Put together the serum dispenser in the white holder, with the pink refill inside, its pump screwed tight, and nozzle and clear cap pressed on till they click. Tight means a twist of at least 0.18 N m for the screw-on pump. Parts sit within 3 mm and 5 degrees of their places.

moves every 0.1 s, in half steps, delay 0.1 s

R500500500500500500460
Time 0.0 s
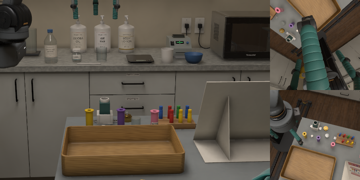C517 R464549619500600501507501400128e409484637

R510514506500500500460
R525538516498500501460
R541562527498500501460
R552580535499500498460
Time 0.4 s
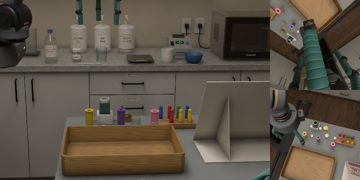C517 R468554621499600500507500400111e411484637

R557586536499500498460
R557588536499500498460
R558588538501500497467
R560590537
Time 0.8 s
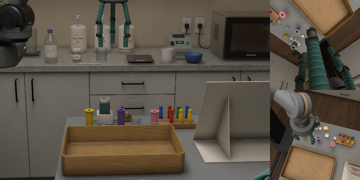C517 R480573629499600500506500400075e422488640

R560588537
R558588538
R558588538
R560590537
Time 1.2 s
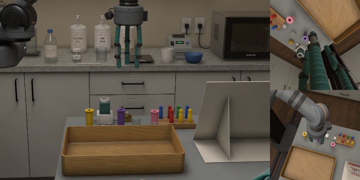C517 R492592637499600500506500400056e437495643

R560590537
R559588535
R559588535
R556588535
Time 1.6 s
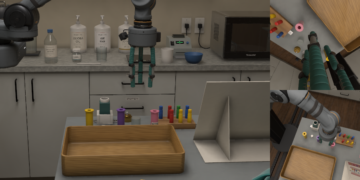C517 R504612645499600500506500400055e453508647

R549582530
R535566521
R522542511
R509516504
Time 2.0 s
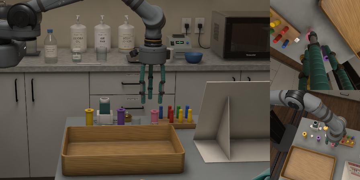C517 R513628651499600500506500400055e464522652

hold
hold
R502502499
R508520502
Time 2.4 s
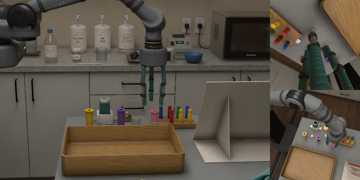C517 R514628651500600500506500400055e465523652

R514536504
R514540504
R508534502
R504520502
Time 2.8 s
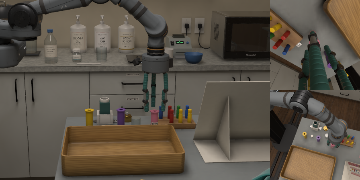C517 R516636651500600500506500400055e467529653

hold
hold
hold
R500500500500498500466
hold
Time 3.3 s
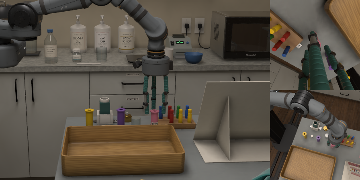C517 R517637652500600500506500400055e468531653

R500500500500500500500
hold
hold
hold
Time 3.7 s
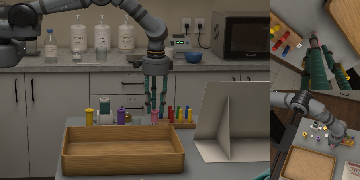C517 R517637652500600500507500400035e468531653

hold
hold
hold
hold
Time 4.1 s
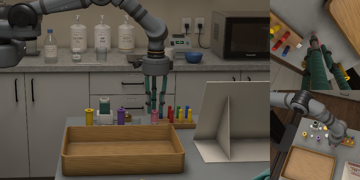C517 R517637652500600500507500400032e468531653

R498496501
R493474504
R484452512
R458442528
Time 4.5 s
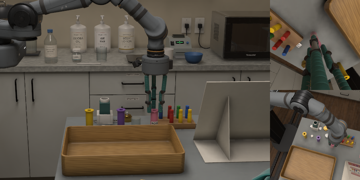C517 R516635652500600500507500400032e467529653

R435442544e452426516
R422448553
R416454554
R416458554
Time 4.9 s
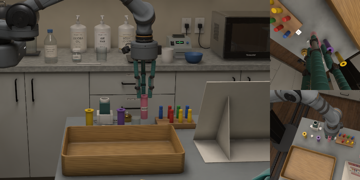C517 R504623660501600499507499400032e457513656

R417458556
R417458556
R417458556
R417462556
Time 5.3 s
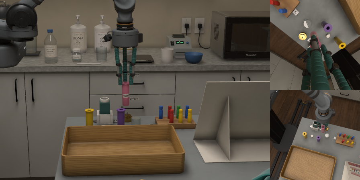C517 R486614672501600499507499400032e444500662

R420470554
R440490541501500502500
R460510527
R483514514
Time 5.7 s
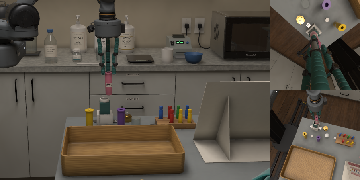C517 R470608682501600499507499400032e432492666

R496506505
hold
hold
R499502498
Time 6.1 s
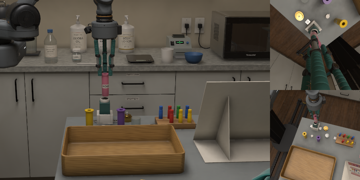C517 R468610684500600500507500400032e432492668

R496504498
R495506496
R495508496
R496508498
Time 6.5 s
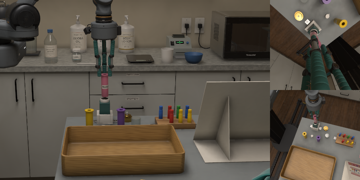C517 R467610683501600500507500400032e432492667

R500508500
R500510500
R500510500
R500508500
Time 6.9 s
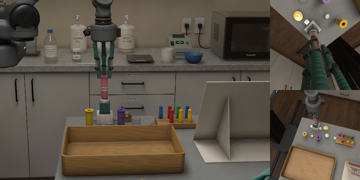C517 R467612683500600500507500400032e433493668

R500506500
R500502500
hold
hold
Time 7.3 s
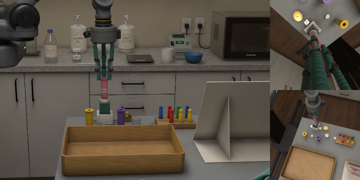C517 R467614683500600500507500400032e434494668

R500516500
R500536500
R500554500
R500562500
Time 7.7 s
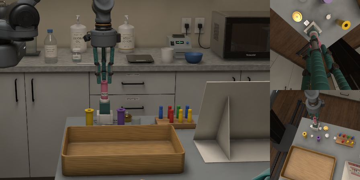C517 R467619683500600500507500400032e437495669

R498562501
R498556501
R499540498
R499522498e506520499
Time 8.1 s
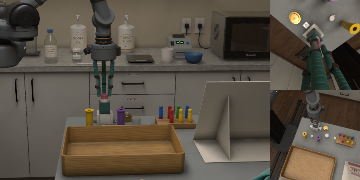C517 R467632683500600499507499400032e445504673

R500508500
hold
hold
R500500500501500502530
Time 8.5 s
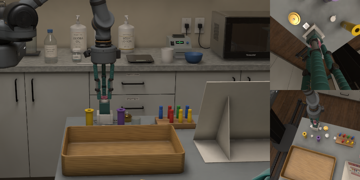C517 R467634683501600500507500400032e446506673

hold
R500500500500500500500
hold
hold
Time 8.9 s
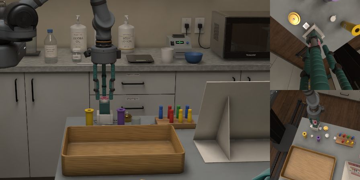C517 R467634683500600500507500400049e446506673

hold
hold
hold
R500494500500490500500
R500484500500470500500
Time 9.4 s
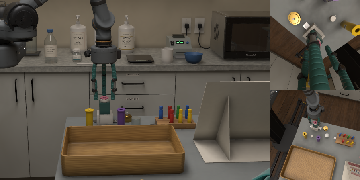C517 R467634683500600500507500400062e446506673

R505476502500450500500
R517472502500438500500
R531474506498430501500
R544480509498422501500
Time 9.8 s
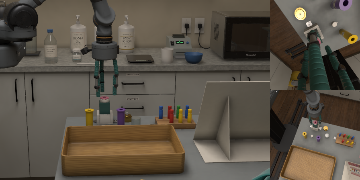C517 R469629683500600500539500408062e444503671

R552488510500416500500
R553494509500410500500
R553502509499408498500
R552514510499406498500
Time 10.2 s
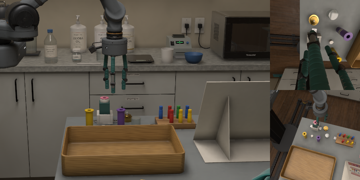C517 R479626686500600500585500448062e447505672

R544526509499406498500
R536538507499408498500
R525546504499410498500
R514550501500412500500
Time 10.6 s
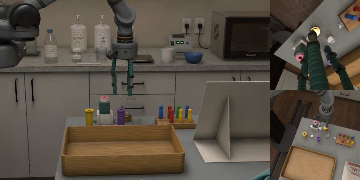C517 R489631687500600500599500515062e454512674

R505548502500418500500
R503542501499426498500
R501534502501434497500
R500526500502442499500
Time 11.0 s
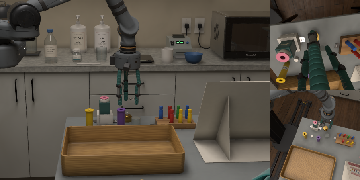C517 R491641688499600500572501569062e458520675

R499516498500460500500
R502506499499482498500
hold
hold
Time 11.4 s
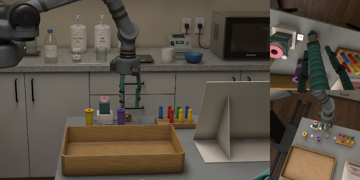C517 R491645688500600500548500588062e459523676

hold
R499518498
R498534497
R498544497
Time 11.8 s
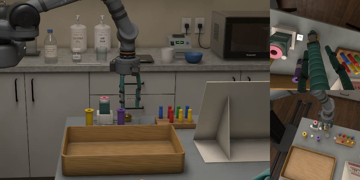C517 R491646688500600500548500588062e460524676

R499546498
R500540500
R500528500
R500514500
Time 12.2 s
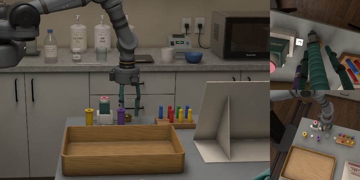C517 R490656687500600500548500587062e463532677

hold
hold
R500500500500500500460
R502500499500500500460
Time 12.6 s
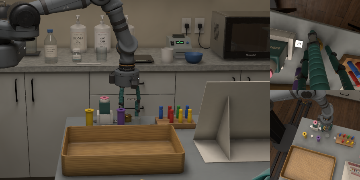C517 R490658687500600500548500587062e463533677

R502500499500500500460
R500500500500500500460
R500500500500500500460
R500500500500500500490
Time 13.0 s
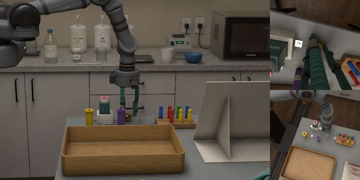C517 R491658687500600500549500587041e463533677

R500500500500500500490
R500500500500500500490
R500494500500498500500
R500472500500488500500
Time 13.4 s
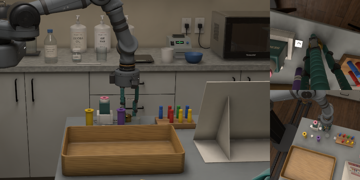C517 R491658687500600500549500587040e463533677

R500444500500478500500
R497416499501470502500
R490400499499464503500
R470402496499460503500
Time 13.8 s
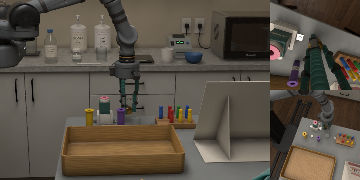C517 R491646687501600500535499594040e460524675

R447414491498458501500
R423438486498460501500e432438477
R408462483499462503500e434450477
R419486486500466504500
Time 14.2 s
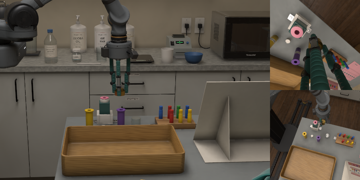C517 R480628685501600500506500600040e447508671

R444502490500472504500
R472508495499484503500
hold
hold
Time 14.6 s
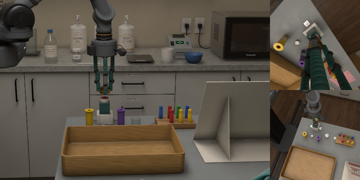C517 R467627683500600500486500599040e440503669

hold
hold
R501502502
R499506503
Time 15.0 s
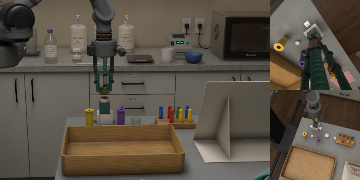C517 R467627683500600500486500599040e440503669

R499510503
R501512502
R501512502
R500512500
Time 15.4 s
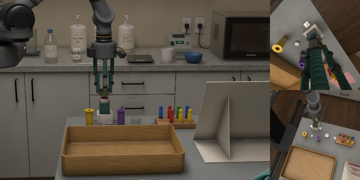C517 R467629684500600500486500599040e441504670

R500510500
R500508500
R500506500
R499506498
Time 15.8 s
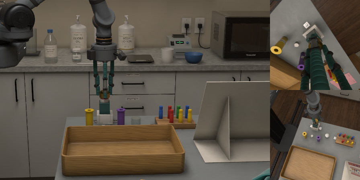C517 R467631684500600500486500599040e442506671

R499506498
R500506500
R500506500
R500506500
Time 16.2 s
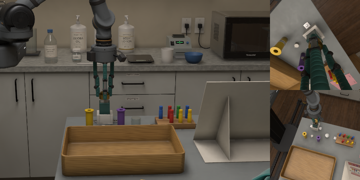C517 R467633683500600500486500599040e443507671

R500504500
R500504500
hold
hold
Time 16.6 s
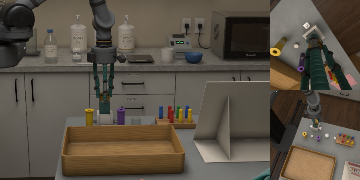C517 R467634683500600500486500599040e444508671

hold
R500500500500504500500
R500502500500538500500
R500502500500578500500
R500502500500596500500
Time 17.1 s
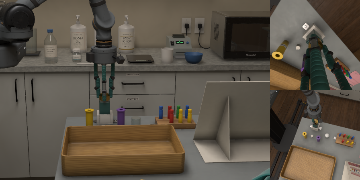C517 R467634683500600500505500600040e444508671

R498502501503600501500
R498504501503602501500
R498502501501602502500
R499502503501602502500
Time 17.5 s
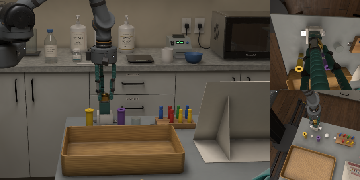C517 R467634683500600500572500569040e444508672

R498502501502602499500
R498502501502602499500
R499504503503602501500
R501502502501600502500
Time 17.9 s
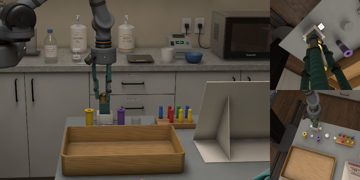C517 R467634683501600500600499500040e445507672

R501502502503600501500
R501502502502602499500
R499502503502602499500
R501502502502602499500
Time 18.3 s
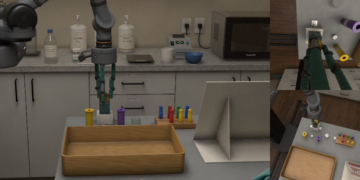C517 R467634683500600499572500431040e446507673

R501502502502602499500
R501502502502602499500
R501502502502602499500
R501502502502600499500
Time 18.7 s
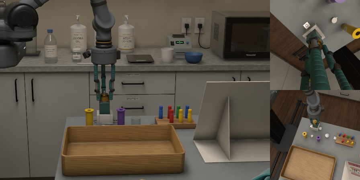C517 R467634683500600500505500400040e446507673

R501500502500602500500
R501500502500602500500
R501502502502602499500
R500502500502602499500
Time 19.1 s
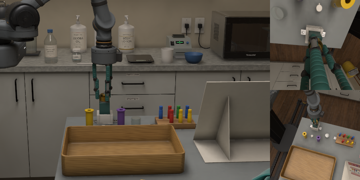C517 R467635683500600500435500424040e447507674

R500502500500602500500
R501502502500602500500
R500502500500600500500
R500502500500600500500
